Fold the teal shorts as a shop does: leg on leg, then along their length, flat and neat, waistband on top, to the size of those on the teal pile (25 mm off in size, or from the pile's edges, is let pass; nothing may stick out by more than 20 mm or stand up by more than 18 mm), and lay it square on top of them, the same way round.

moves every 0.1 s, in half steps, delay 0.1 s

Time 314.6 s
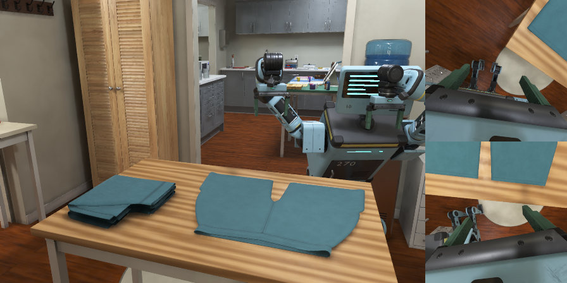C516 R561570592500600500400500501110e567552659 L672581580499600500400499501110e740563593

hold
R500498500 L500498500
R501490502e498494501 L501490502e499490503
R499482503e495484503 L499482503e500480507
R499474503e495474503 L499474503e500472507
R501466502e495466503 L499468503e500466507
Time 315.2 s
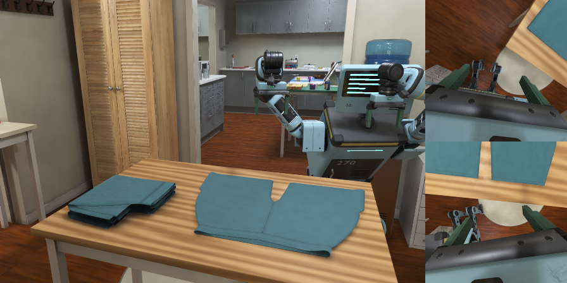C516 R561567592500600500400500501110e566550660 L672579580499600500400499501110e740560593

R500460500e495460503 L500460500e499458510
R500454500e497456502 L500452500498500501500e498454511
R500448500e500454500 L500448500e494454513
R500446500e504452500 L500446500e493452514
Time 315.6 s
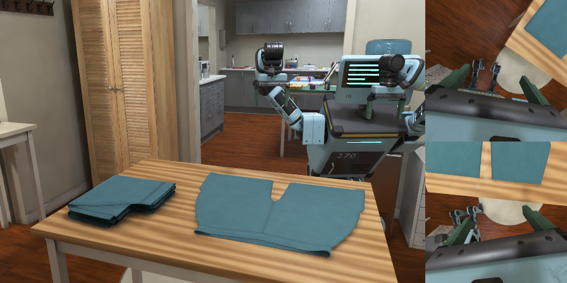C516 R561558593500600500400500501110e566541660 L672570581499600500400499501110e739551596

R500454500498500501500e501456502 L500452500e494454513
R500460500e498462501 L500460500e498458511
R500464500e497464499 L502464499e498462508
R500462500e500460500 L502462499e497462509
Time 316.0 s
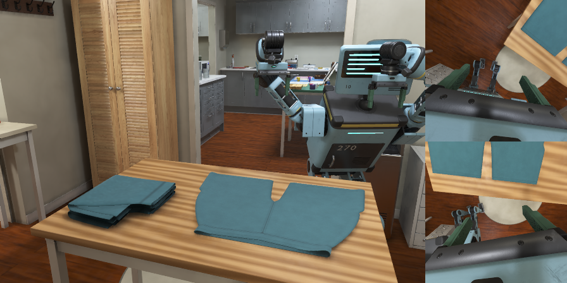C516 R561548593500600499400500501110e566531660 L672559581499600500400499501110e738541599

R500462500e500462500 L500462500e497462509
R500462500e500462500 L500464500e497462509
R500464500e500462500 L500464500e498462508
R499460498e504460500 L500460500e497460509
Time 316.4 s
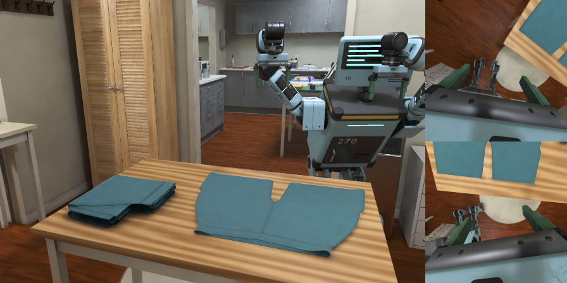C516 R561539593500600499400500501110e566523660 L672551581499600500400499501110e738533600

R499460498e504460500 L500460500e494460509
R500462500e503462501 L500462500e495462508
R500464500e503462501 L499462498e495462508
R500462500e503462501 L499462498e495462508
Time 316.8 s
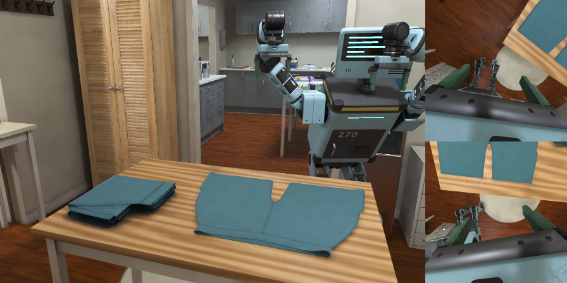C516 R561531593500600499400500501110e567514660 L672542581499600500400499501110e737524602

R502462499e502462499 L500464500e498462508
R502460499e504460500 L500460500e497460509
R500460500e503460501 L500460500e497460509
R500460500e503460501 L500460500e497460509
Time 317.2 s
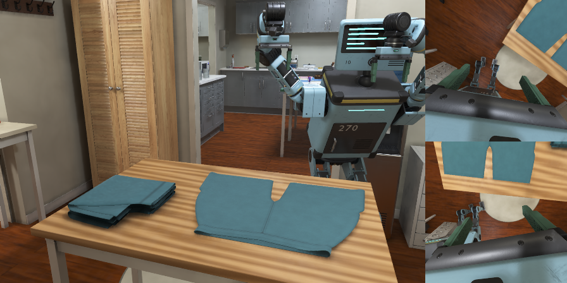C516 R561522593500600499400500501110e568506659 L672533581499600500400499501110e736516604

R500458500e504460500 L500458500e497460509
R500458500e503458501 L500458500e495460508
R500460500e498460501 L503460501e498458508
R500460500e499460503 L501458502e498458508
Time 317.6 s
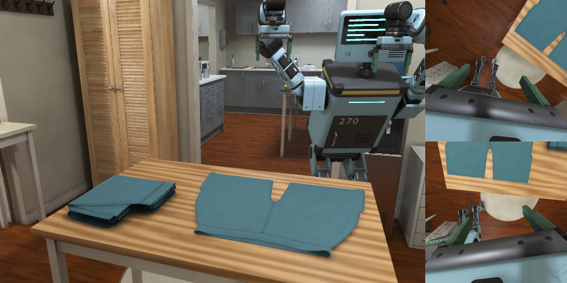C516 R561513593500600499400500501110e569497659 L672524581499600500400499501110e736507606

R500460500e501460502 L500458500e495458508
R500458500e501458502 L500458500e494458509
R500458500e501458502 L500458500e495458510
R500460500e498460501 L500460500e497460509
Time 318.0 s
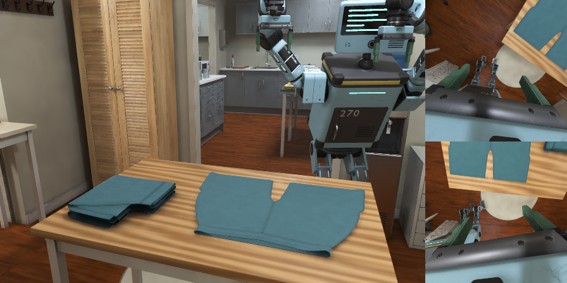C516 R561504593500600499400500501110e569487659 L672515581499600500400499501110e735497608

R500464500e494464502 L499466498e497462507
R499472498e491464504 L499472498e500464507
R500482496e492470503 L501482497e500472504
R500490496502500499500e496482498 L501490497e499484503
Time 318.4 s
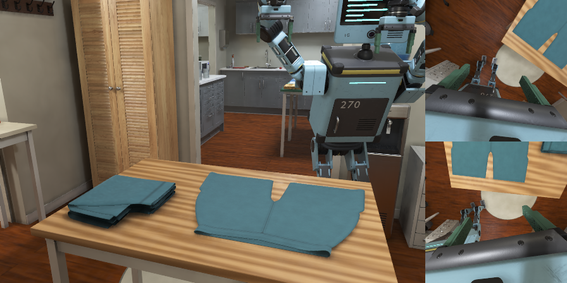C516 R561496593500600499400500501110e568479660 L672507581499600500400499501110e734489610

R500498496 L501500497502500499500
L501500497
hold
hold
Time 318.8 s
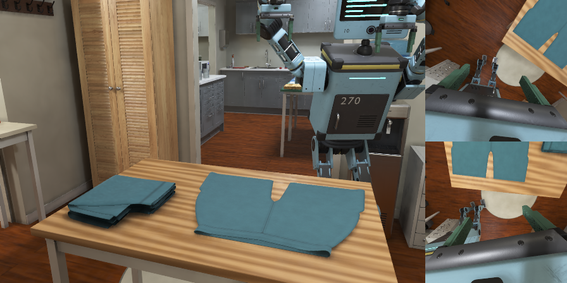C516 R561495592500600500400500501110e567477659 L672507580500600501400500501110e734487610

hold
hold
B504499496
B513497488
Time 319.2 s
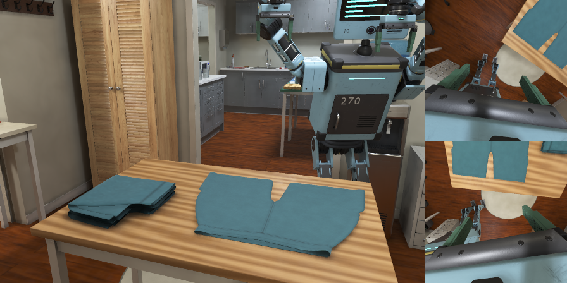C516 R561495592500600500400500501110e567477659 L672506580499600501400499501110e734487610

B523495478
B532493468
R497504492 B540491460
B547489453
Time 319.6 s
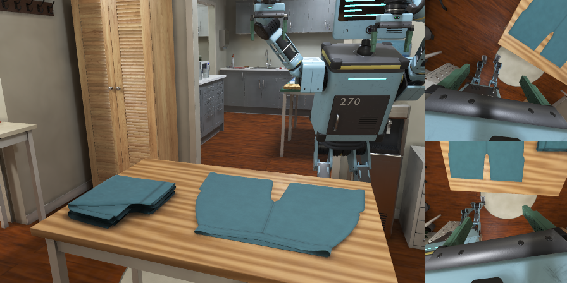C516 R553495591500600499400500508110e564477658 L664506572499600500400499507110e727487598

B553487446
L497500499 B558485441
B562484438
B565484436
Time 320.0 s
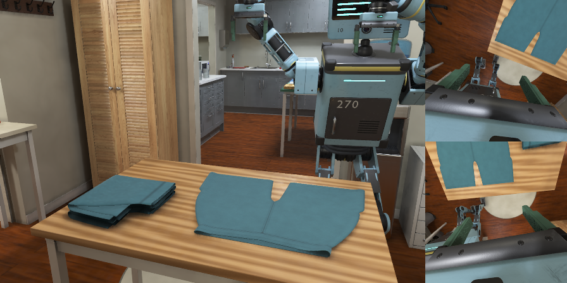C516 R533495591500600499403500524110e554477655 L639506554500600501403499523110e706487570

B565483435
B564483435
B562484437
B559485440
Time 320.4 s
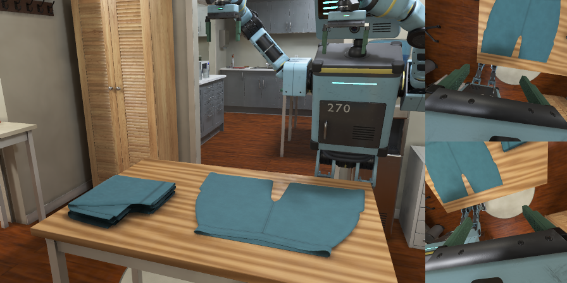C516 R508495594500600500409500542110e541477653 L605506537500600501409499542110e673487539

B554486446
B548488452
B541490458
B533493466
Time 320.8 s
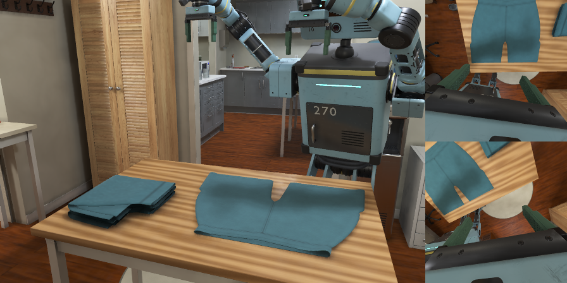C516 R487495601500600500418500557110e531477654 L573506529500600501418500557110e641487519

B524495475
B515497485
hold
hold
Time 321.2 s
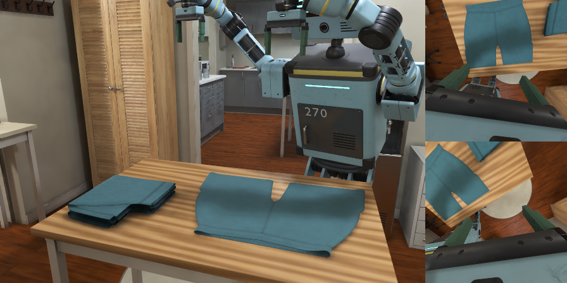C516 R478495606500600500423500564110e526477655 L558506527500600501422500563110e625487512

hold
hold
hold
hold
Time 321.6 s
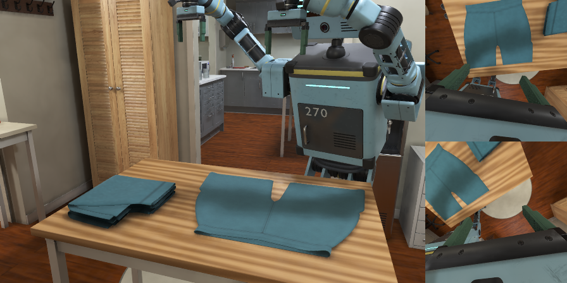C516 R479495607500600500423500564110e526477655 L559506528500600501422499563110e625487512

hold
hold
L504518488500498500497e512500485
L505538475500496500494e522504471
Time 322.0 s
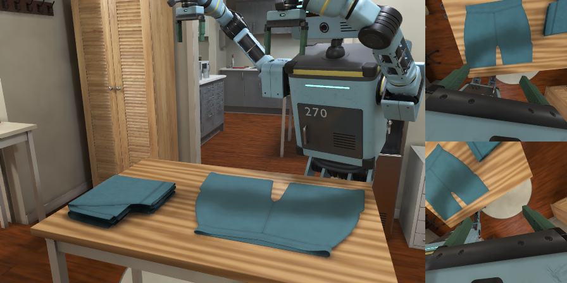C516 R479495606500600500423500564110e526477655 L558506527500600501422499563110e625487512

L506550465500496500500e524512463
L508554461500496500496
L510558460500494500500
L511564457500494500495
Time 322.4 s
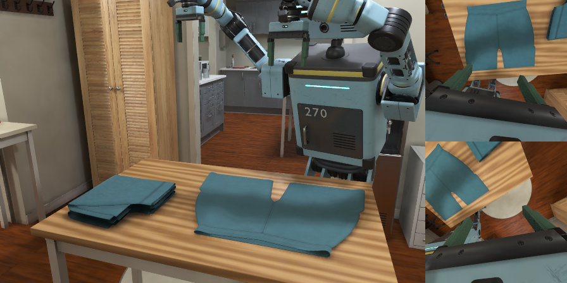C516 R479495606500600500423500564110e526477655 L560516520500600500421500561100e630490504

L510570453500494500500
L511572450500494500495
L512576449500492500500
L513580446500492500494e529536460
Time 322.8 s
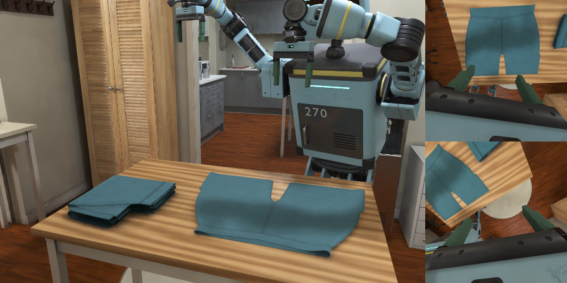C516 R479495606500600500423500564110e526477655 L562531510500600500418500557090e635497494

L514582444500492500500e527536464
L514584444500492500495e523540466
L514588444500492500500
L513584442500494500494
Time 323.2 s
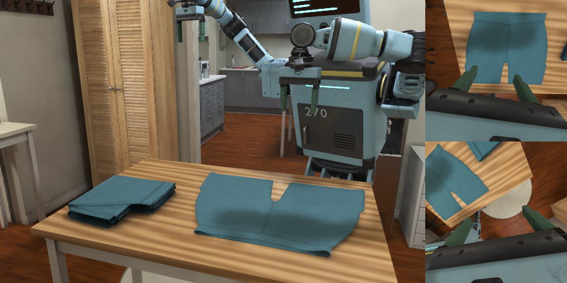C516 R479495606500600500423500564110e526477655 L565550498500600501414500552079e641506486

L514586441500494500500
L514586441500492500494
L514586444500492500500
L514586444500492500495
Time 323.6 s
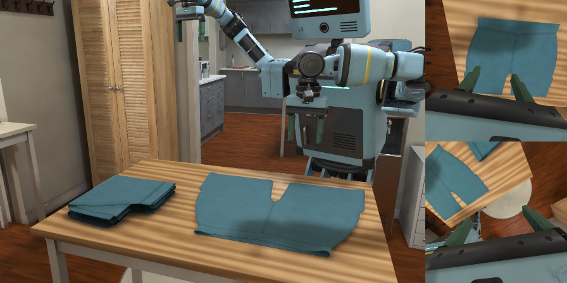C516 R479495606500600500423500564110e526477655 L568568485500600501412499547067e645517479

L514582444498492501500e510538486
L512580445497492499495e506534491
L511576447500492500500e505536492
L512574452500494500496
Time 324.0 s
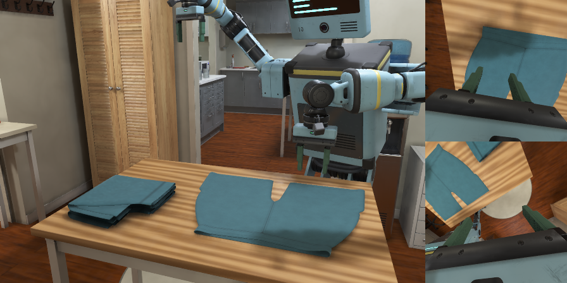C516 R479495606500600500423500564110e526477655 L570587473500600500409500541057e648526476

L512570452498494501500
L511564455498494501497
L511560457500494500500
L509556463500496500497
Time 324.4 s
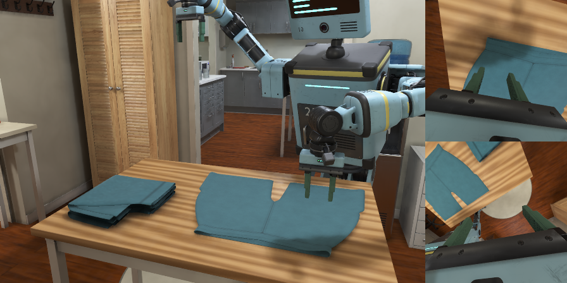C516 R479495606500600500423500564110e526477655 L573603462500600500407500537050e648534475

L505548468498496501500
L506540472498496501500
L504524483
hold
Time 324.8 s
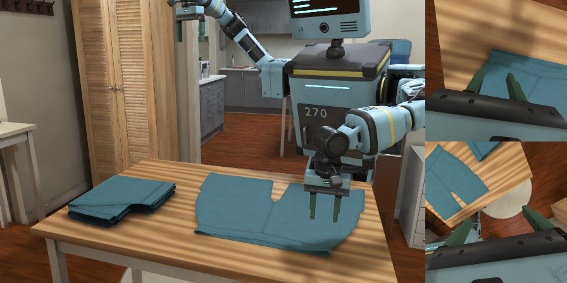C516 R479495606500600500423500564110e526477655 L574614455500600500406500533047e648541475

hold
hold
hold
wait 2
R497500502498500501500
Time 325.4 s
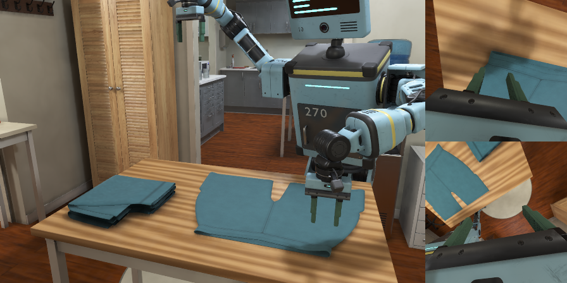C516 R479495606500600500423500564110e526477655 L575615454499600500406499533047e648541475

R496500505495502503500
R494498509493502504500
R492498510492502505500
R488498510488502508500
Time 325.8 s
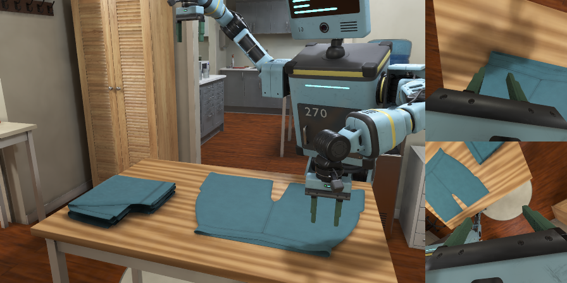C516 R478495607498600497423500564110e526478657 L575615454499600500406499533047e648541475

R486496511484504508500
R485494514482504509500
R484494515482504512500
R483494514477504512500
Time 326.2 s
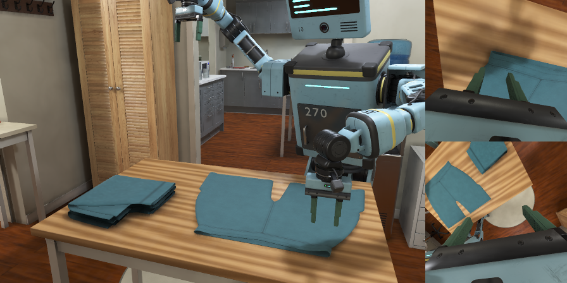C516 R475494610491599486425503566110e526480663 L575615454499600500406499533047e648541475

R483490514474504515500
R481488515472504516500
R480486513470504517500e490544544
R479482509468504516500e488550544
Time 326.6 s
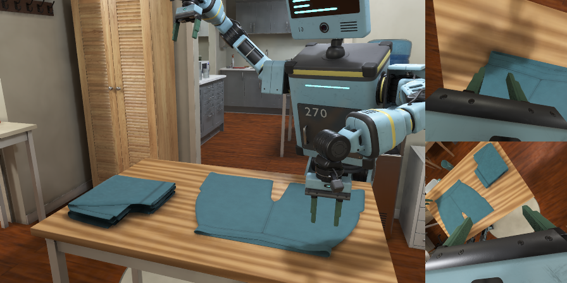C516 R471492613480593468426508567110e526487674 L575615454499600500406499533047e648541475

R483478506464504518500
R484474505463502519500
R485472503460502519500
R488466500458502520500
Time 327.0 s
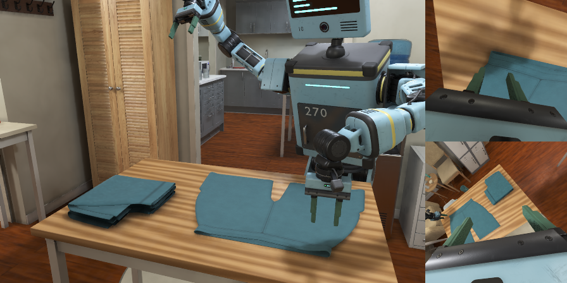C516 R467487614467577445426516566110e523499683 L575615454499600500406499533047e647541476

R491468497457500518500
R492478491459496517500
R493496481465494516500
R494518468474494512500
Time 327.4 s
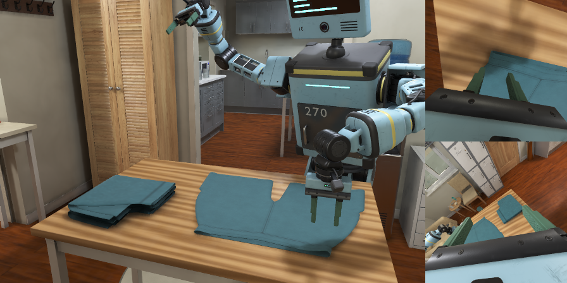C516 R465481613459551424423525559110e518515687 L575615454499600500406499533047e647541476

R495548451487492506500
R498586430502488499500
R502626411516482495500e463574457
R515658398528478492500e461582439
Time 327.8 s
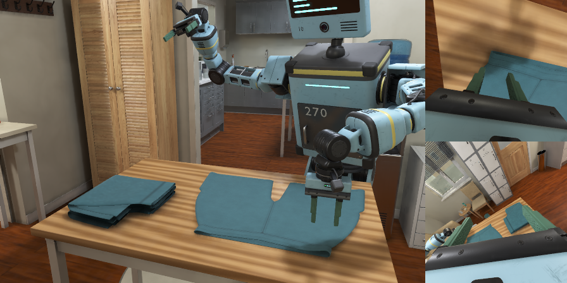C516 R464491603462540417418528551110e510533683 L575615454499600500406499533047e647541476

R537672391536474489500e465578435
R560674390540472491500e472576430 L499498498500500500500
R581670393539466494500e476578423
R600648400535464499500e485572417
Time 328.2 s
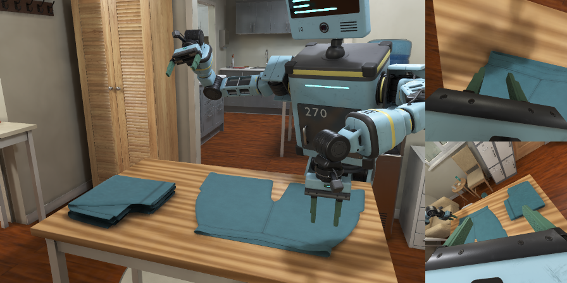C516 R472528579481562424411522540110e503551668 L575615454500600500406500533047e647542475

R616638406533460503500e490570411
R628622415530458507500e497564407
R637606424526460507500e502560404
R643586429520464501500e510552401 L500498500
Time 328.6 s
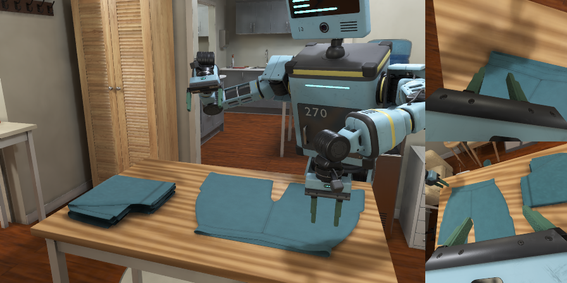C516 R497558558499579439402512516110e501566649 L575615454500600500406500533047e647541475

R644574431518472491500e515544398
R643560429516482480500e519532397
R640552433518492472500e521524400
R637544440519500471500e525514403
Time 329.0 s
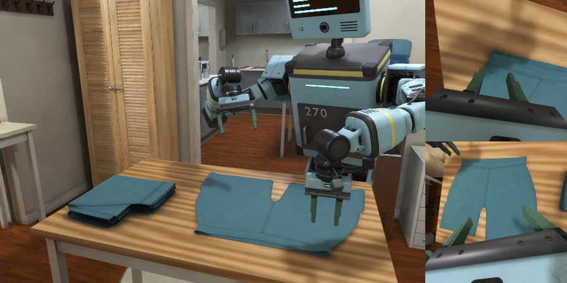C516 R529575542516586452401516497110e504576626 L575615454500600500406500533047e647541476

R636538448523502473500e529508405
R636536460525504479500e533502407
R634536471525504484500e535496413
R628534481526504488500e538492418
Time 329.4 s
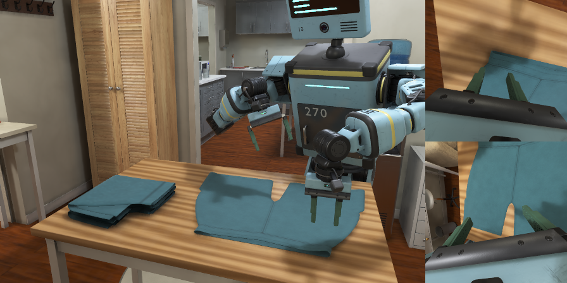C516 R560584531532589468406534502110e510578605 L575615454500600500406500533047e647541475

R621534491525504494500e540490422
R614534500523504499500e542488428
R606534510523504502500e545484433
R598532515522504505500e544482439
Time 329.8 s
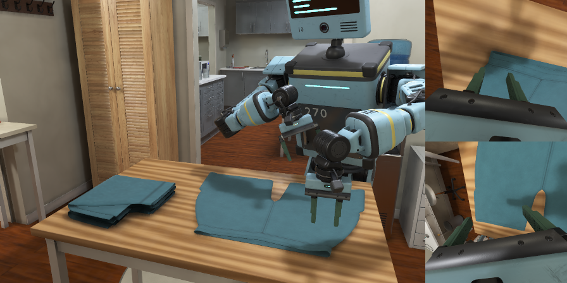C516 R587592529535592484408537512110e519576587 L575615454500600500406500533047e647541475

R586536518520504509500e542482444
R576536522516506511500e543482449
R567534523515506512500e543480456
R557534525513506513500e541482460
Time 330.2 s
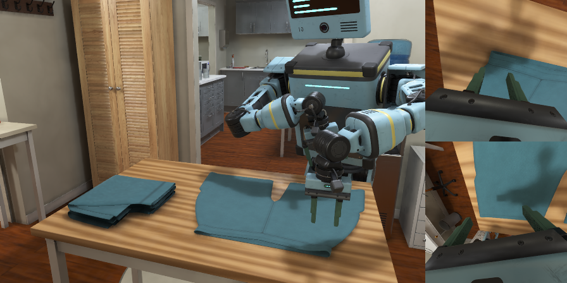C516 R607600533529596497406529521110e529572574 L575615454500600500406500533047e647541475

R550532525511506514500e538482463
R541532523509506513500e537484469
R533528522507504515500e535482473
R526528521504504514500e531484478
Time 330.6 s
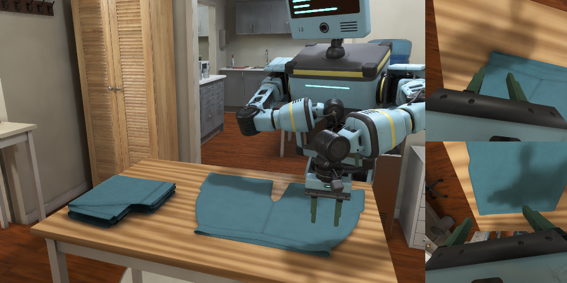C516 R618607539518598505405516527110e538568566 L575615454500600500406500533047e647541475

R522524519503504512500e527488480
R517520515503504512500e524488482
R511520514504504509500e522490486
R509516511501504509500e517490489
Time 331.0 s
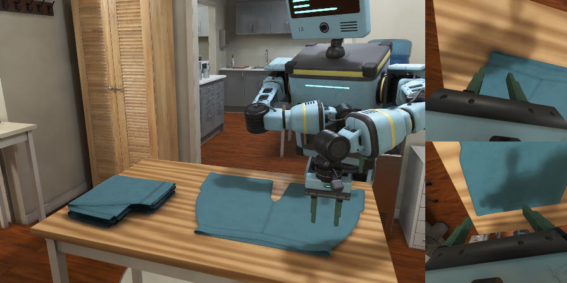C516 R623613543508599507405506530110e544565562 L575615454500600500406500533047e647541475

R508512509500504507500e513494491
R504508507e508496495
R502504503501500502500
hold
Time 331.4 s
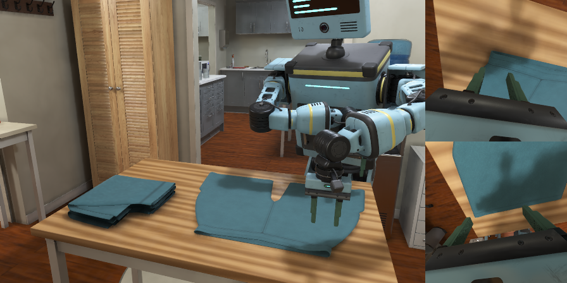C516 R624616545503600508406501533110e547563560 L575615454500600500406500533047e647541475

hold
R510508501498500501490 L499506498
R517514501497500502476 L497514499
R524518501496500500500 L497520499
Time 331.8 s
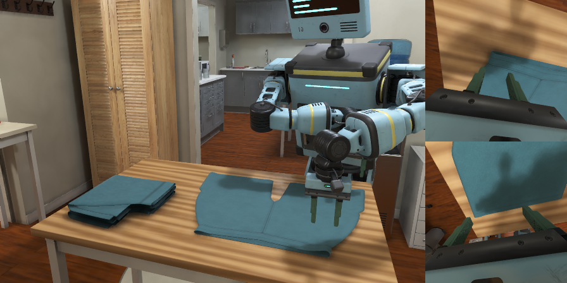C516 R625617545502600508406500533104e548563559 L574615454500600500406500533047e647542475

R526522500496500500480 L496522498
R529524500494500502500 L494524499
R529522500 L494522499
R519514500498500501500e520520501 L497514499
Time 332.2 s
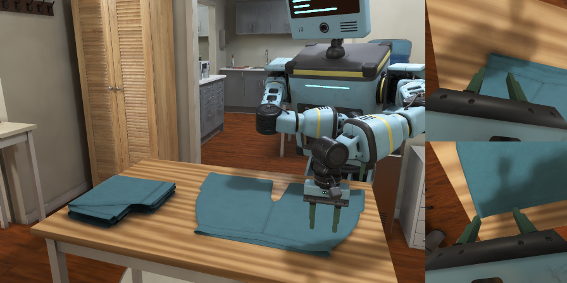C516 R631621545502600504406500533070e554565558 L574620454500600500406500533047e645544476

R507506500e509530511
Re503536515
R503506501498500501486e508532512 L500504500
R514514500497500502500 L499514498
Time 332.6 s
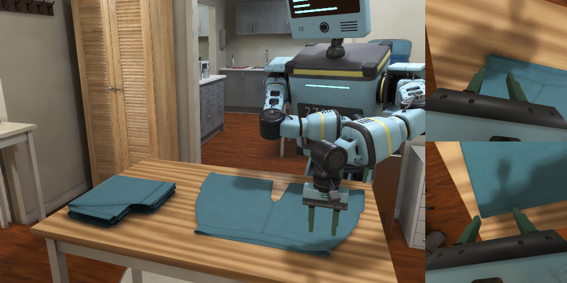C516 R634623545501600503406500533070e557571560 L573621454500600500406500533047e645545477

R522516500496500500483 L496518498
R514510500 L497520499
L497514499499498498500
R500500500 L499506498
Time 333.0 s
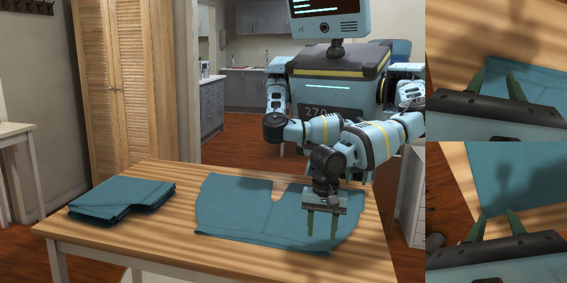C516 R637626546501600501406500533046e560574560 L573625454500600500406500533047e643548477

L500502500500500500500
hold
hold
R500502500
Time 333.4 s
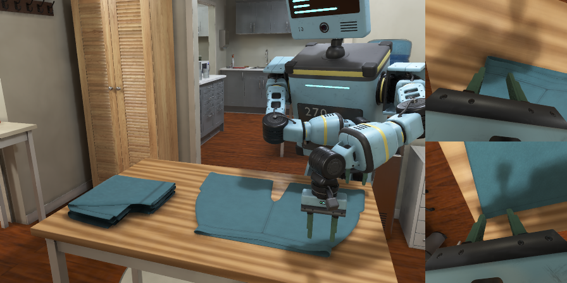C516 R637626546501600501406500533046e560574560 L573626454500600500405500533047e643548478

R500504500 L500502500
R500504500 L500506500
R500504500 L500508500
R500506500 L500506500
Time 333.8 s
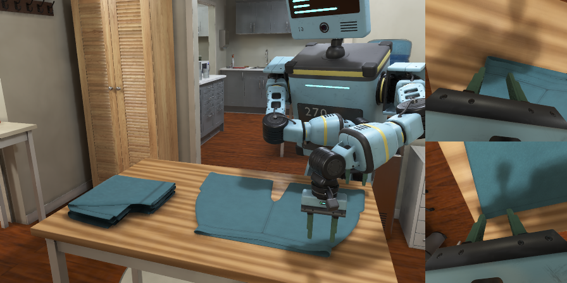C516 R637626546501600501406500533046e560574560 L573627454500600500405500533047e643548478

R500506500 L500506500
R500506500 L500508500
R500506500 L500508500
R500506500 L500506500
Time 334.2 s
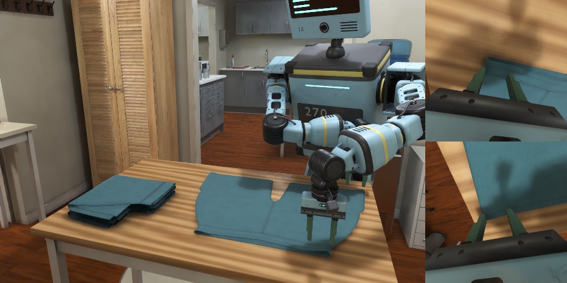C516 R637628546501600501406500533046e560575560 L573628454500600500405500533047e642549478

R500506500 L500506500
R500506500 L500506500
R500504500 L500506500
R500504500 L500506500
